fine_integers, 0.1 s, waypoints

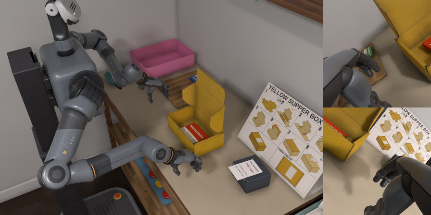R 341 -402 95, 13 -1 -99, 99 -1 13, 52, tips 17 12 123, 27 81 125, 6 81 124, -16 81 120. L 447 58 126, 9 0 -100, -100 -1 -9, 68, tips 17 -4 124, 27 -89 125, 6 -89 124, -16 -89 121. Base. Camera -108 -1217 1123, 32 73 -61, 89 -45 -6
34059,-40231,9519,21567,21433,1332,5231,1675,1235,12339,2666,8104,12465,560,8128,12435,-1569,8145,12049,44686,5817,12558,-21884,21587,-987,6797,1680,-429,12362,2737,-8852,12473,560,-8900,12446,-1635,-8882,12088,0,0,0

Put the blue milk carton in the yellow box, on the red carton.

34108,-40241,9431,21535,21553,1371,5297,1681,1236,12339,2630,8068,12447,560,8193,12420,-1588,8158,12051,49059,8186,11947,-21867,21512,-942,6839,1686,-378,12356,2744,-8823,12468,560,-8881,12444,-1672,-8890,12089,18,1,-12
